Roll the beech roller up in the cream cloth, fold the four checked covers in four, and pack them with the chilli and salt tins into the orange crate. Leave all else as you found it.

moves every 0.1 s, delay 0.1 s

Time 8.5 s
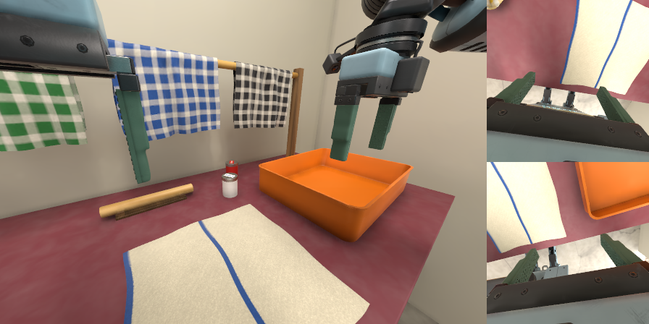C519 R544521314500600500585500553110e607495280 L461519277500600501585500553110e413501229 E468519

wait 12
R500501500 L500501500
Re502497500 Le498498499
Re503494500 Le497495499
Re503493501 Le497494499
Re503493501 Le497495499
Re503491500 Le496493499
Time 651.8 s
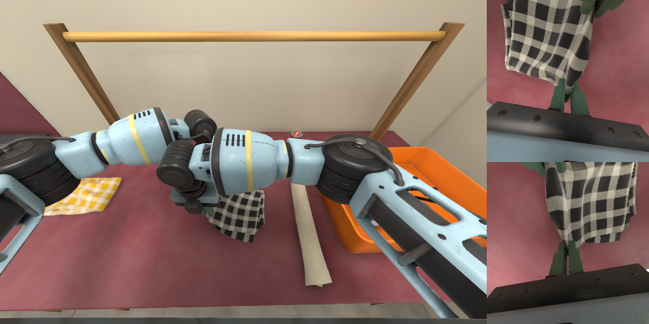C545 R472615309511599504599489490006e542556298 L475614337511599494401512509011e406556295 E500545

hold
R501499499 L500499500
R503492499 L503492500
R507484499 L507483500500500501500
R512474498500499501500 L512473500500499501500e511482505
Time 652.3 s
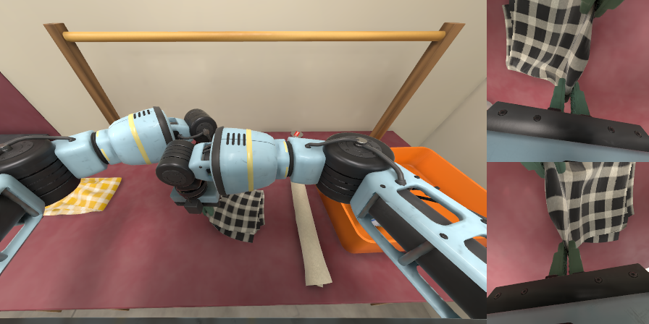C545 R473614309512599505599489490006e543555298 L475613336511599494401512509011e407556295 E500545

R515468498500498501500 L515467500500499501500
R517466498e518479503 L515465500500499501500
R518467498499498500500 L515466500500498501500
R519467498499497501500 L517466500500496501500
R521468499499495501500 L518466500500495501500
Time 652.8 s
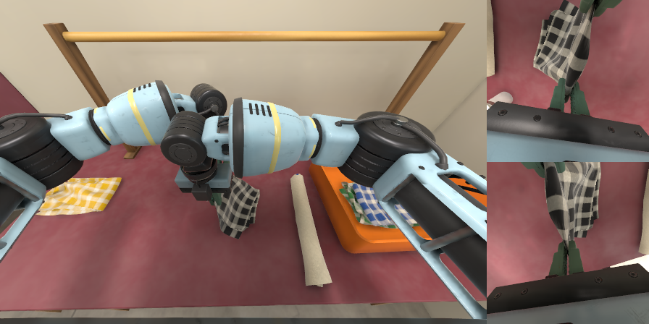C545 R481597308510599505599490493006e552546299 L482597336510599494401510507011e413546297 E500545

R523468499500494500500e522479499 L519467500500494501500
R523469498500494500500e522471497 L519468501500494501500
R523469498499494500500e525471495 L518468500500494501500
R523469499499494500500e522478495 L515468500500494501500
R522468499500492500500 L512466501501491500500
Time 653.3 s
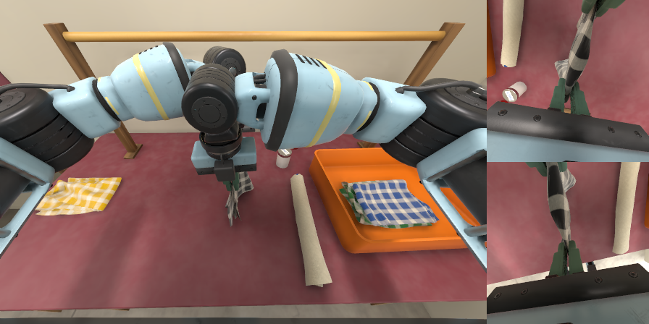C545 R494578308508599506600492504006e567532298 L493578336508600495400508496011e425535299 E500545

R521469499500489499500 L509469500500488500500
R519466499500487499500e519467488 L508465500501487500500
R519467500499486499500e519462485 L507465499500486500500
R520466500499485499500e517468485 L506465498500485499500
R519468501500486499500e516473485 L504467498501485499500
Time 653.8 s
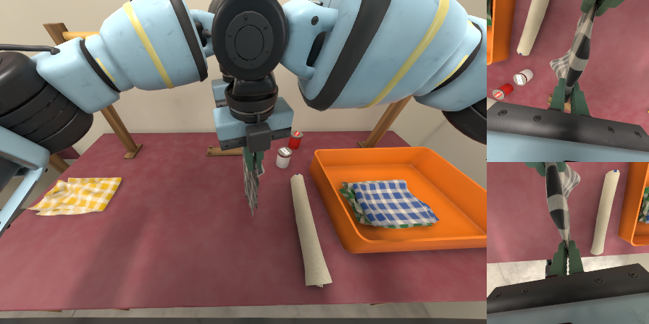C545 R504562307507599508597491523006e575520293 L497561335509600497403509477011e429527297 E500545

R514474501500489499500e511480488 L502474499501488500500
R509482500500492499500 L501480499500492500500
R505491500 L500490500
hold
L499501502500499500500
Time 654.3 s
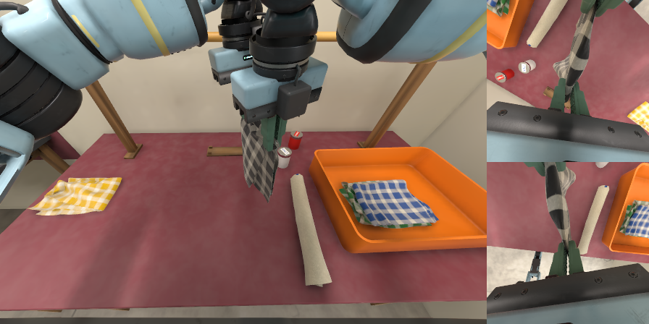C545 R510550307506599510591490540006e581511288 L499549334511599500409510460010e432520295 E500545

hold
L499500501
hold
R500501500
hold
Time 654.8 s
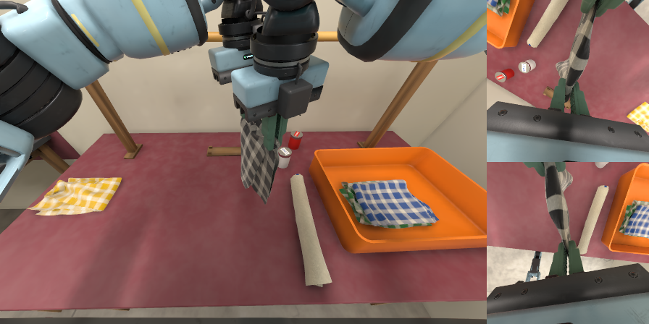C545 R510550307507599510591490540006e581511288 L499549334511599500409510460010e432520295 E500545

hold
hold
hold
hold
hold
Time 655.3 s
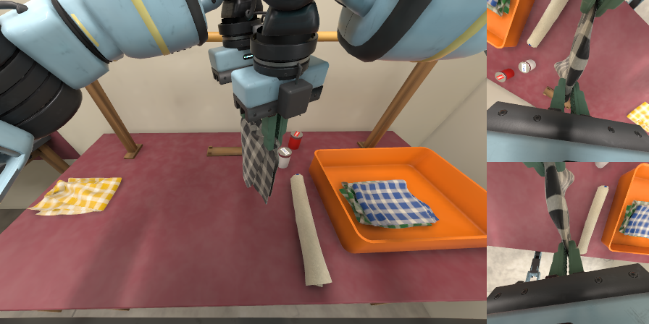C545 R510550307507599510591490540006e581511288 L499549334511599500409510460010e432520295 E500545

hold
hold
hold
hold
hold
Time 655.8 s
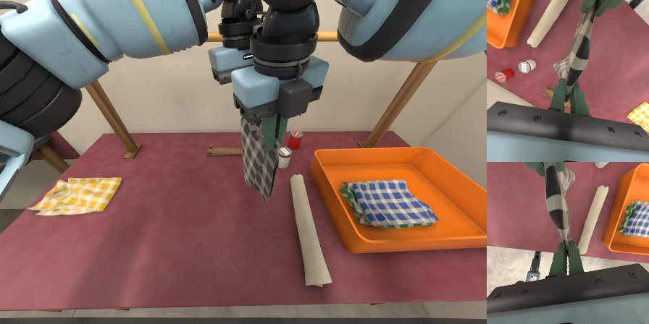C545 R510550307507599510591490540006e581511288 L499549334511599500409510460010e432520295 E500545

hold
hold
hold
hold
B501498499
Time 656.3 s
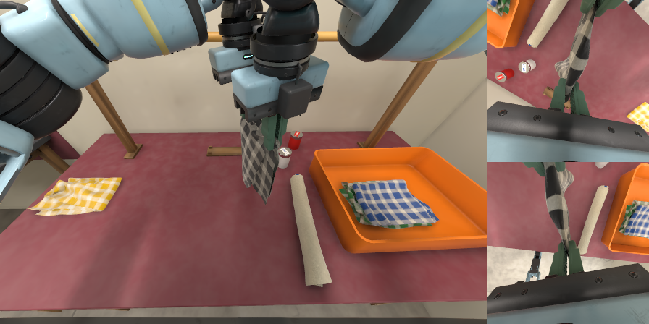C545 R510550307507599510591490540006e581511288 L499549334511599500409510460010e432520295 E500545

B502495497
B503492494
B505488491
B506484489
B507481486
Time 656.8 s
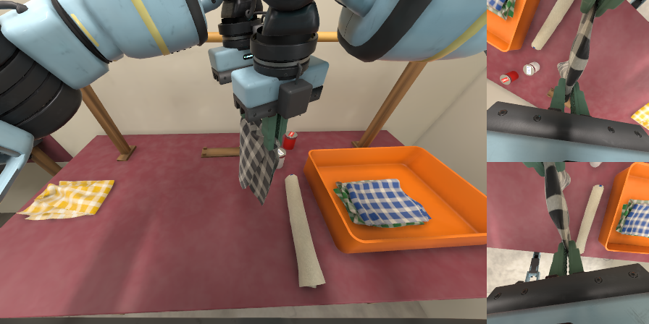C545 R510550307507599510591490540006e580511288 L499549334511599500409510460010e431520295 E500545

B509478484
B510474482
B511471480
B512469478
B512467476
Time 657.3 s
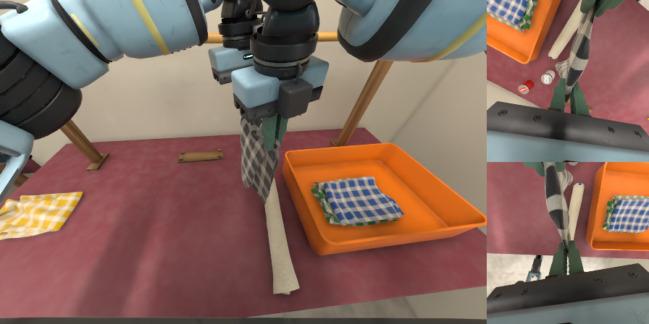C545 R510550307507599510591490540006e581511288 L499549334511599500409510460011e432520295 E500545

B513465475
B514463474
B514462473
B514461472
B515461472
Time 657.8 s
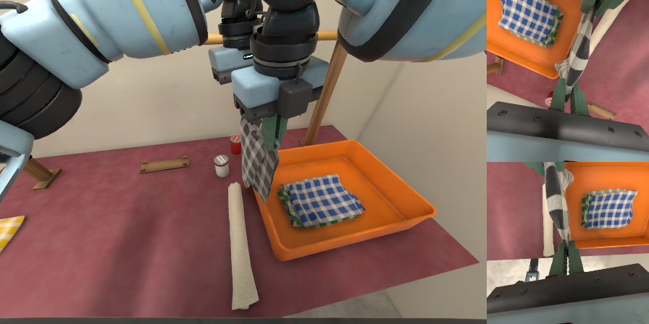C545 R510550307506599510591490540006e578511288 L499549334511599500409510460011e429520293 E500545

B515461472
B514461472
B514462473
B514463474
B514464474
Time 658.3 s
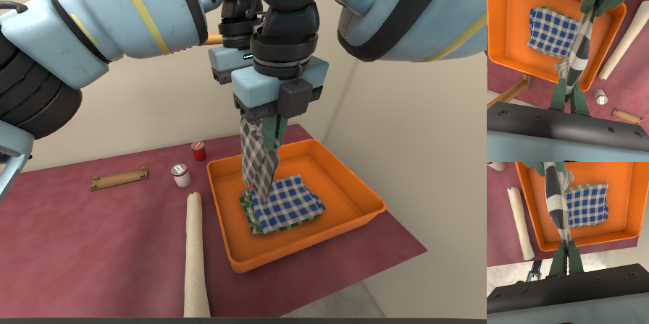C545 R510550307506599510591490540006e578511288 L499549334511599500409510460011e429520294 E500545

B513466475
B512468477
B511470479
B510473481
B509476483
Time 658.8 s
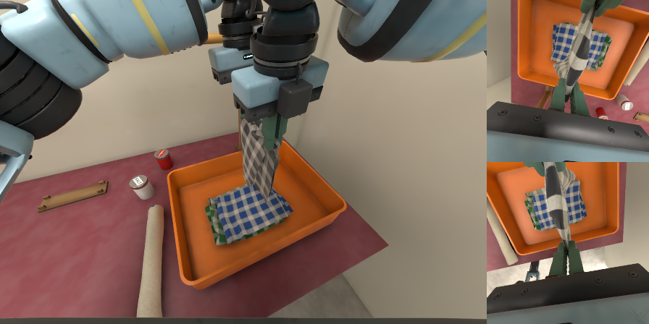C545 R510550307506599510591490540006e580511288 L499549334511599500409510460011e431520295 E500545

B508479485
B507483488
B506486490
B504490492
B502494495
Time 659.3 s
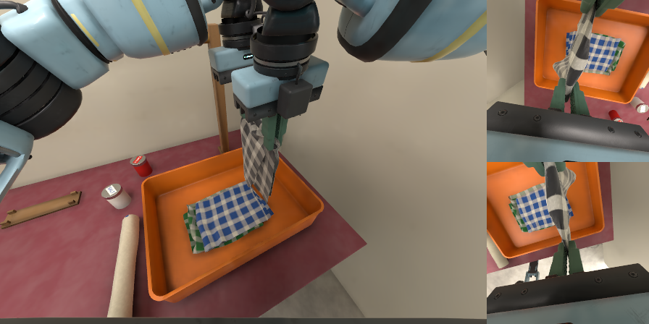C545 R510550307506599510591490540006e581511288 L499549334511599500409510460011e431520295 E500545

B501497498
hold
hold
hold
hold
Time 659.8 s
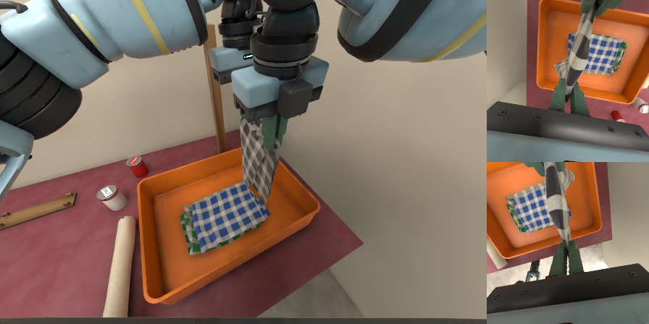C545 R510550307507599510591490540006e581511288 L499549334511599500409510460011e432520295 E500545

R500500500500500500500 L500500500
hold
hold
hold
hold
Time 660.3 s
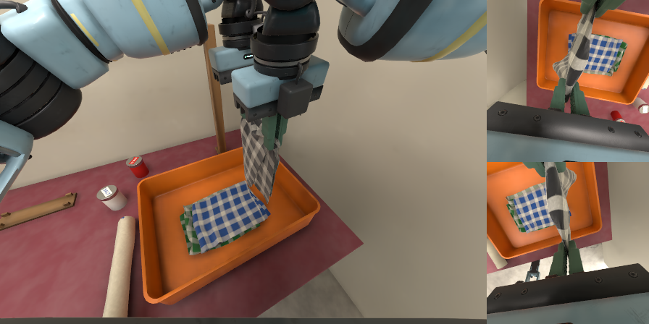C545 R510550308506599510591490540006e581511288 L499549334511599500409510459011e432520295 E500545

hold
hold
hold
hold
hold
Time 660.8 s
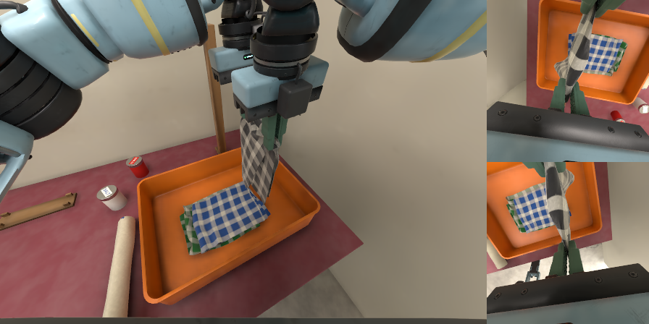C545 R510550308506599510591490540006e581511288 L499549334511599500409510459011e432520295 E500545

hold
hold
hold
hold
hold
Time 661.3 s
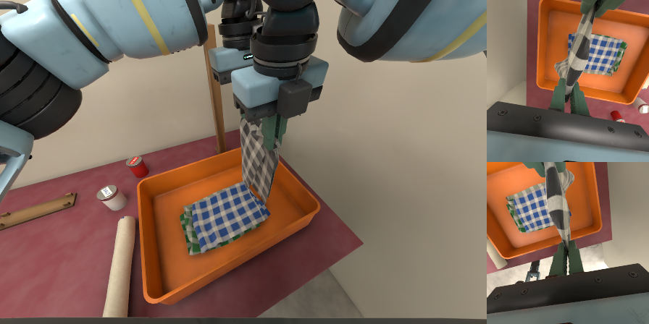C545 R510550308506599510591490540006e581511288 L499549334511599500409510459011e432520295 E500545

hold
hold
hold
hold
hold
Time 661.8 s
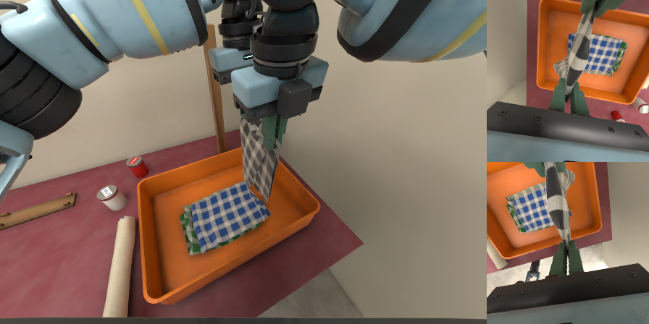C545 R510550308506599510591490540006e581511288 L499549334511599500409510459011e432520295 E500545

hold
hold
hold
hold
hold
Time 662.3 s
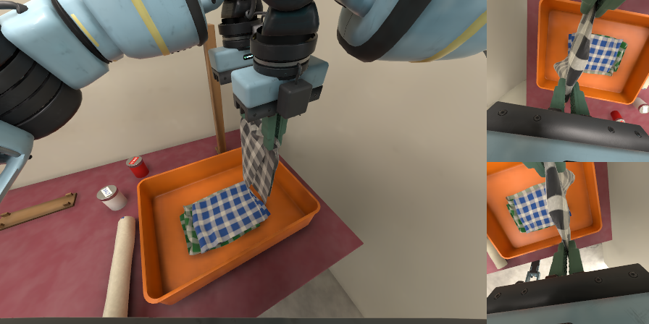C545 R510550308506599510591490540006e581511288 L499549334511599500409510459011e432520295 E500545

hold
R491501497499500501500 L490501497499500501500
R481502493499499503500 L479502494499500503500
R470503490498499504500 L469503490498499504500e474492495
R464505489497499505500 L463505488497499506500e471491493
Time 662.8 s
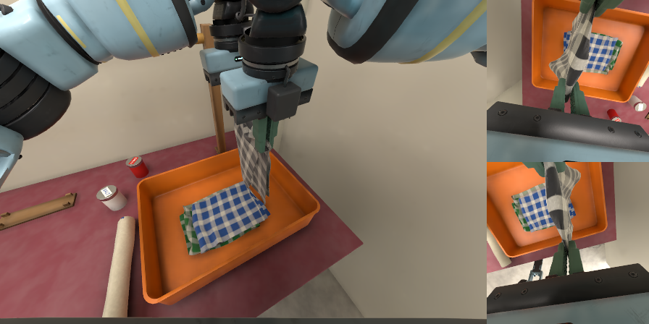C545 R505550306504600509591493541006e578512289 L493550332508600499409507459011e428520295 E500545

R464507488497499506500 L461507488497499506500e470494493
R466509488497499507500 L463509488497499506500e471493491
R469510489497499507500 L467509488497498506500e475493491
R471511489497499506500 L469511489497498507500e479498493
R473511490497499506500 L472511490497499506500e482497493
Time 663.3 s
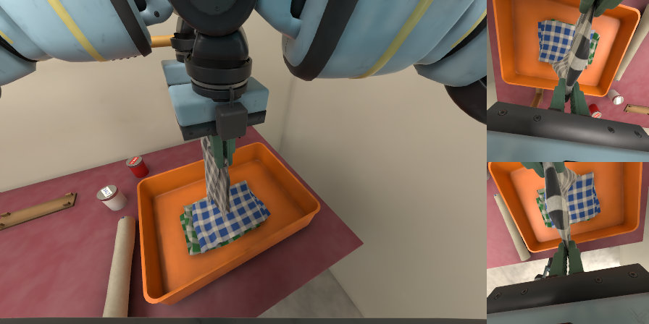C545 R487555300493600504590505543006e567514292 L475554325498600494410495457011e413516291 E500545

R475512490497499506500 L474512490497499506500e484494492
R477515490497499506500 L476514489497500506500e485497493
R478517489498499505500 L478517489497500505500
R480520490498500505500 L479520490498500505500
R482521491497500505500 L481520491498500505500
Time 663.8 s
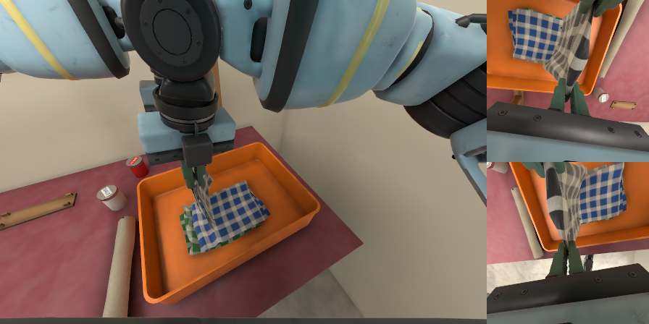C545 R473564294482598499588516544006e559520295 L460563319487598488412483456010e402516287 E500545

R487522493497500505500 L486521493497500505500
R491522495498500505500 L492521496497500505500
R497522498497500505500e506514504 L498521498498500505500
R502520501497500506500 L502520501498500505500
R508519503497500505500 L507520503498500505500
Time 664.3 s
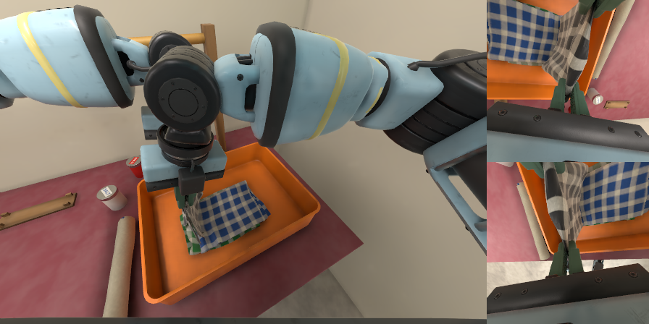C545 R469574292474597495587525543006e559527297 L457574317479597485413474457010e401520288 E500545

R512519506498500504500 L512519506498500504500
R517519509498499504500 L518519509498500503500
R522518511 L522519511499500502500
R523519511499500502500 L524519511500500502500
R522520511 L523520511500500501500
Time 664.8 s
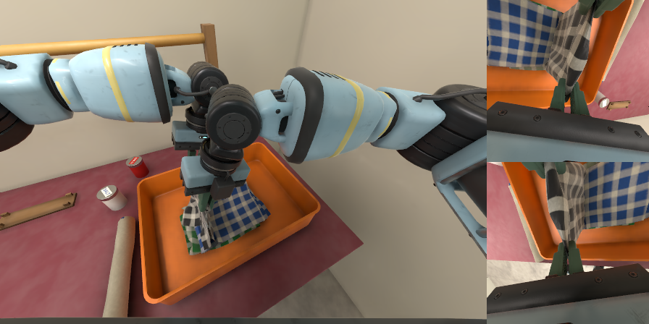C545 R477584297468594492584532543006e570537298 L465584321473594481415467458010e412525294 E500545

R522522511 L522522510499500501500
R522522511499500501500 L521522510
R521522511e522512495 L521523510
R521522511 L522523510
R520523510 L521523510
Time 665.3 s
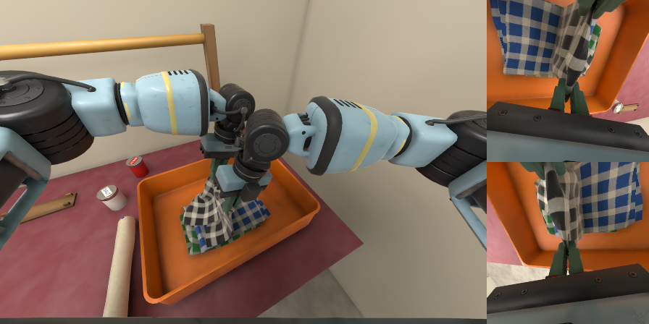C545 R489596303466594491584534542006e583545296 L477596327471594480416465459010e426533298 E500545

R520524510 L520524510
R519523511 L520523509
R519523510 L520523509
R518522509 L518523508
R516520508 L516522508
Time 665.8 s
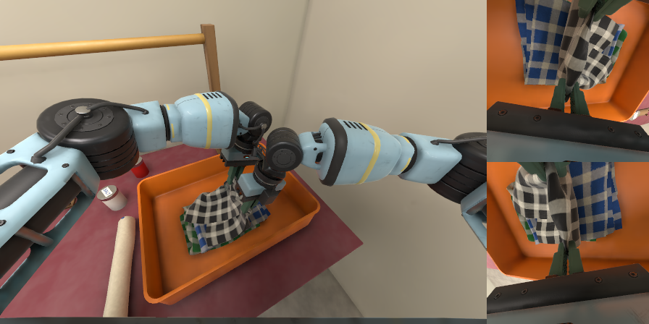C545 R501610309467594490584534542006e593554293 L489610333471594480416465458010e444544299 E500545

R513519508 L514519507
R511518507e508507496 L512518506
R511517506500500501500e507505496 L511517505
R510515505 L510515504
R507511503 L507511503
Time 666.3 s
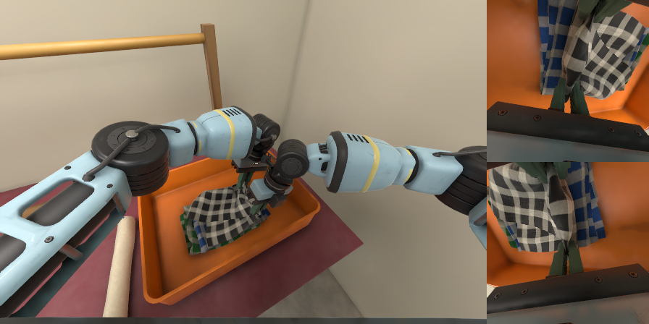C545 R507619312466594490584535542006e596557291 L495619336471594480416465458010e453551298 E500545

R504508502 L504508502
L502504501
hold
R500500500
hold
hold
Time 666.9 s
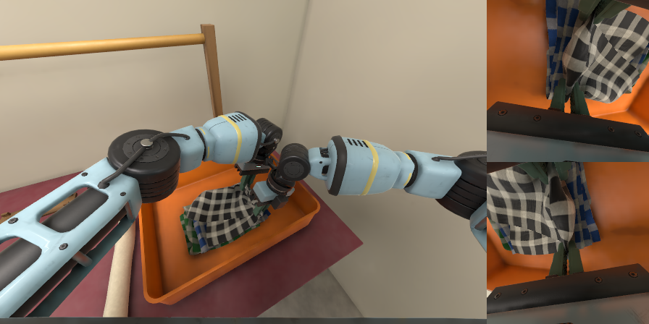C545 R508622313466594490584535542006e598559290 L496622337471594481416466458010e457554296 E500545

hold
Le500504501
Le499508501
R500500500500500500525 L500501500500500500520
R501500501 L501501501
R503501502 L503500502
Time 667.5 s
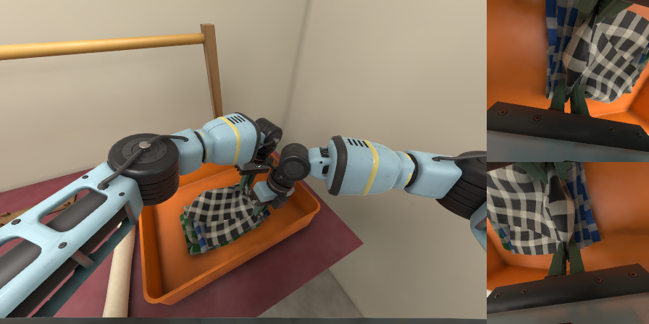C545 R508622313466594490584535542014e598559290 L496622337471594480416465458020e456555296 E500545

R505501502 L506500502
R507500503500500499500 L507500503
R508499504501500499500 L508500504500500499500
R509498505501500498500 L509499505501500498500
R510498505502500497500 L511498505502500497500
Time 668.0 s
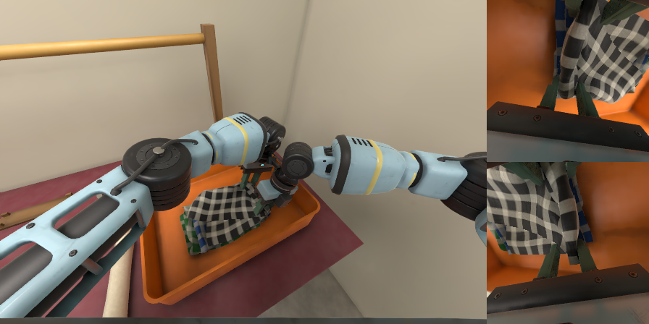C545 R512622314467594491584533542031e599559289 L499622339472594481416466458030e462556295 E500545

R511497506502500495500 L511497505503500495500
R511496505503500494500 L511496505503500494500
R509492505503500494500 L509492505503500494500
R508488504503500494500 L508487504503500494500
R505480502503500493500 L506479503503500493500
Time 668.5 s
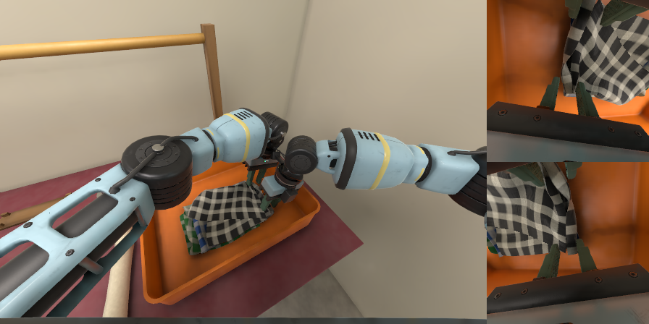C545 R517619317476597495587523543031e600555289 L505619341481597486413476457030e463555294 E500545

R503471500504500492500e492476505 L502470502504500492500
R501470500504500493500e493476504 L496468500504499493500
R501479500502498496500e498485501 L488474498502499496500
R501485499500496499500e499491500 L481477496501499497500
R501484500501495499500 L474474495502499497500
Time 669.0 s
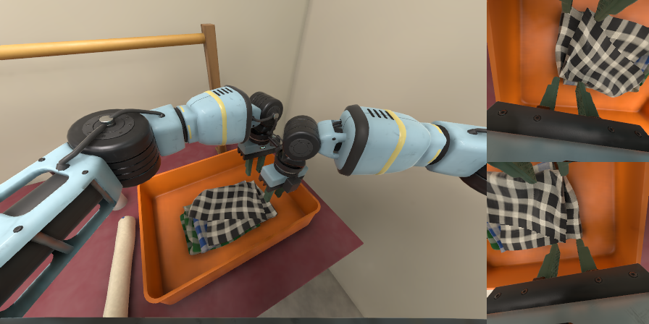C545 R519606317486599500588512546031e598545291 L503605341492599491411489455030e449546299 E500545

R500484500501494499500 L468475493502499497500
R499487499501493499500 L466482491502499497500
R500491500501493500495 L466489490501498497497
R499493500501492501500 L465495489501498497500
R498495500501492501494 L464497488501498497500e455494491
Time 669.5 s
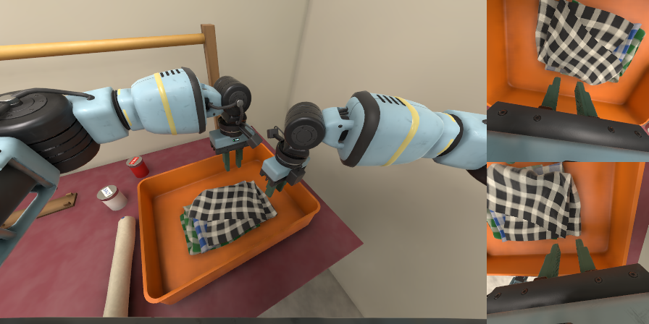C545 R519599317487599501582510557025e598542290 L486595336498600495412496453027e424538299 E500545

R496496500501492501500 L463498487501498497500
R495496500500492502496 L462498486501498497497
R495497499500492502500 L461499486501498497500
R495497499501492501497 L460499485501498497500
R494497499501492501500 L459499485500498497500
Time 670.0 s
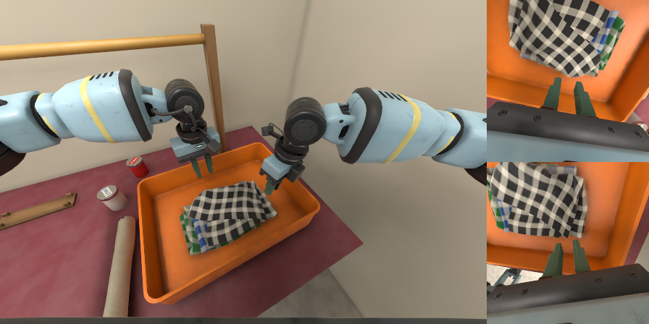C545 R517597317484599500572512569015e597542290 L465594329504600498414502449024e400537292 E500545

R493498500501492502496 L459499484500498497497
R492499500500492502500 L458499483501498497500
R493499500500493501500 L462499485501498497500
R494499499500495501500 L471499488
R496500499500497501500 L483500493500499499500
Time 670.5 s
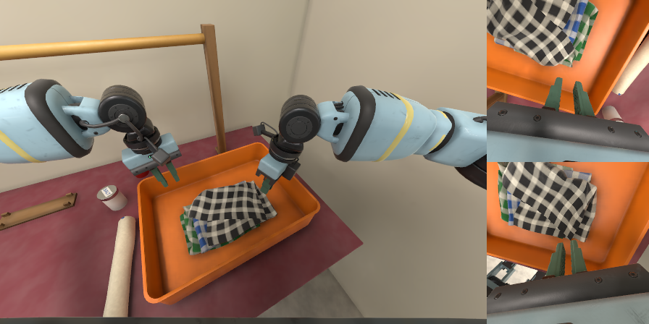C545 R513596317482598498561513578012e595543292 L444594321510599500416509446021e377539277 E500545

L493500497
R501500501500500500503
hold
R500500500500500500495
hold
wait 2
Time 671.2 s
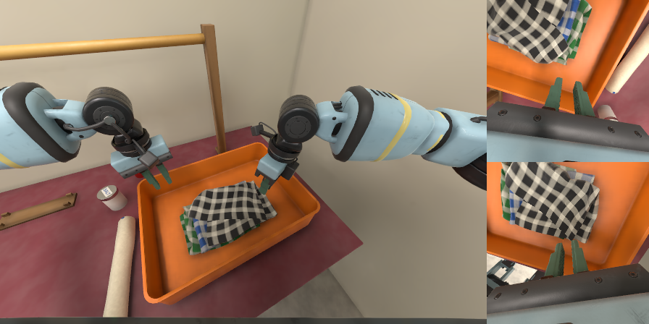C545 R512596317481598498560513579015e595543292 L441594319511599500416509446021e373540274 E500545

R494501499500504499510 L501503501500498500497
R487502497500508498512 L502507501499495500495e502498502
R480504496500511497500 L502511501498491501500
R477506495499514497510e475495509 L503513501498489501497
R477508495499515497500e476495508 L503515501498488500500
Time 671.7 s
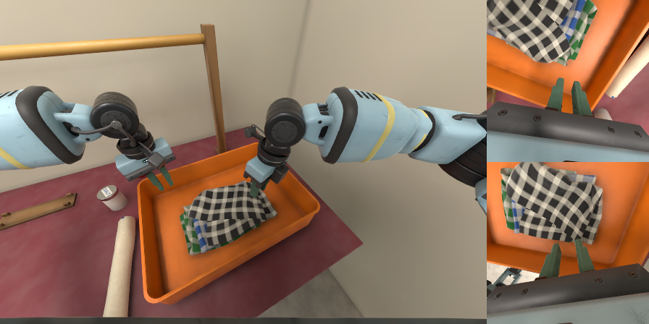C545 R504598315485599500572511569037e587542295 L442598320510600499423507436013e375540275 E500545

R478508496499515497510 L503515501498488500497
R479510496499515497500 L503515501498488500500
R481511496499515497510 L503516500498488501500
R483512497499515497500 L503517500498488501500
R484512498499516497511 L504517500498488501497
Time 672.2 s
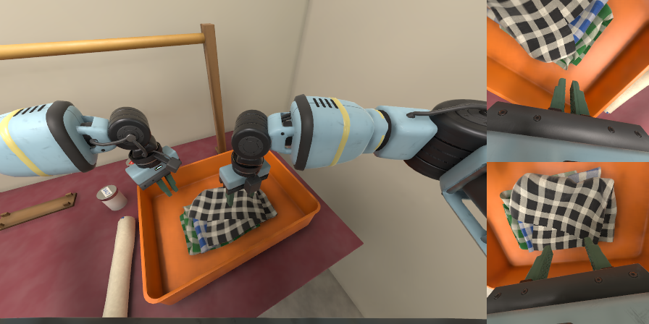C545 R494603313490600501587508548057e576541298 L443605320509600498438504422010e376543277 E500545

R485513498500516497500 L503517501498488500500
R487514498500515496510 L502518501498488500495
R489515499499515496500 L502519500498489500500
R491515500499515497500e483504501 L503519500498489501500
R492517500499512499500e486506501 L503520500499492501500
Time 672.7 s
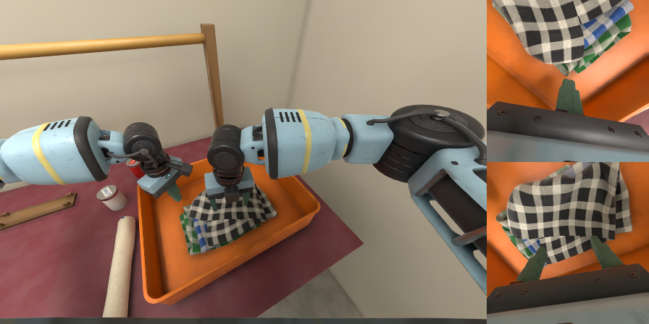C545 R487610312498600502598502520078e565544300 L445615320509599496457500410000e378547279 E500545

R493519501500509500500e488509501 L503521500500496500500
R494521501500508500500e492512500 L503522499
R494521501500507500503e492511500 L503520500
R497518501500504500500 L502516499
R499513500500502500500 L500512499
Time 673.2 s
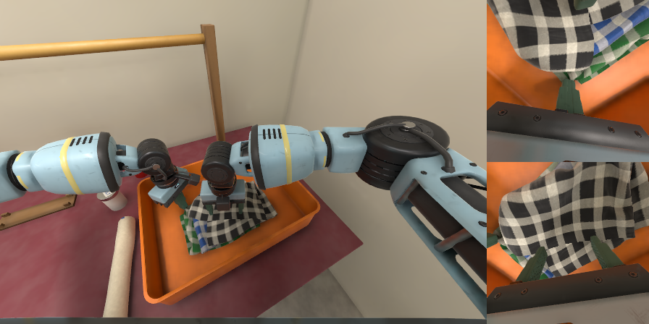C545 R484621313499600501600501504081e559549300 L446626320509599495462499408000e380552280 E500545

R499507500 L500506501
R500507500 L500506500
R500505500 L500504500
R500504500 L500503500
L500502500
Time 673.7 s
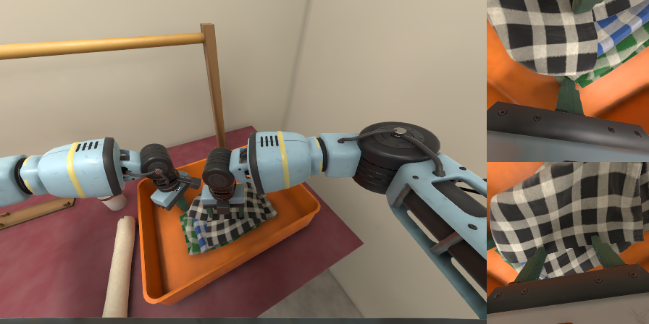C545 R484625313499600502600501503081e558552300 L446629320509599496462499408000e380554281 E500545

R500501500 L500502500
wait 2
R500501500 L500502500
R500502500 L500503500
R500502500
hold
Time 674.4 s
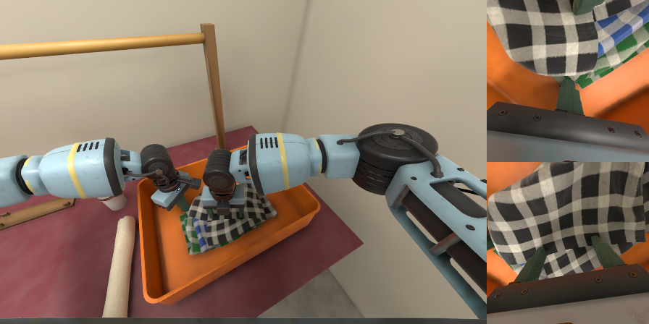C545 R484626313499600502600501503081e558552300 L446630320509599496462500408000e381555281 E500545

hold
R500501501
R500502501
hold
R500502500
hold
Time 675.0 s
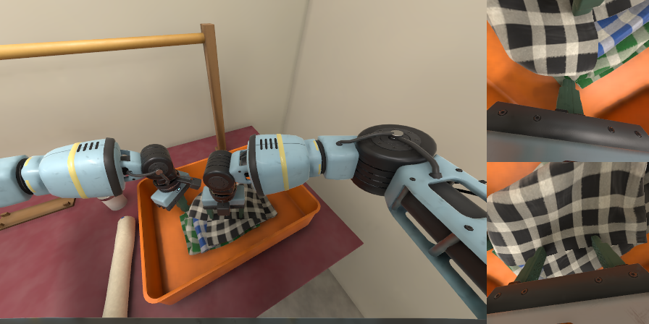C545 R484627313499600502600501503081e558553300 L446630320509599496462499408000e381555281 E500545

hold
R499500501500500500497
hold
R500500500
hold
hold
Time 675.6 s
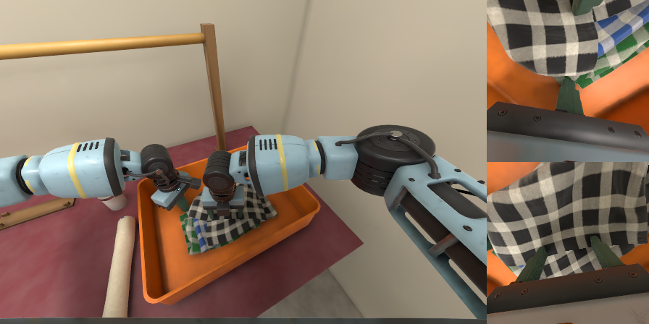C545 R483627313499600502600501503078e558553300 L446630320509599496462499408000e381555281 E500545

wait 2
R500501500
R501502500500499500500
R503501499500497500500
R505500497500496500500
R507500496500495500500
R507501497500495500500
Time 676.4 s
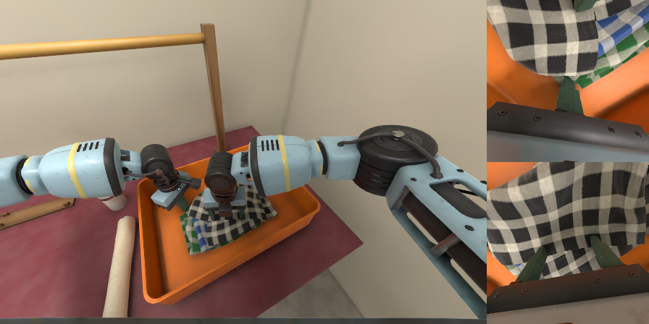C545 R485627312499600502600501507078e559553300 L446630320509599496462499408000e381555281 E500545

R506501497500495500500
R506501497500495500500
R506501497500495500500
R505501498500497500500
R504500499500498500500
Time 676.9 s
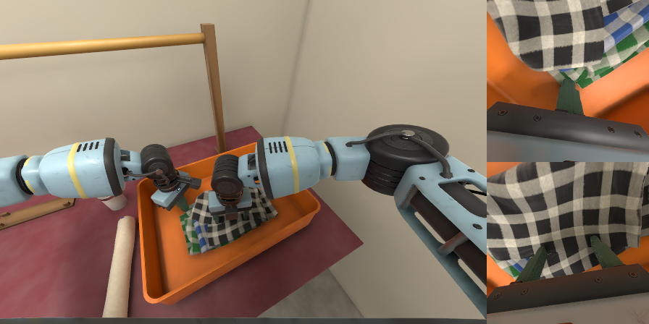C545 R488627310499600502599501516078e563553300 L446630320509599496462500408000e381555281 E500545

hold
hold
hold
R500500500499499500500
R501500500
R503500499500498500500
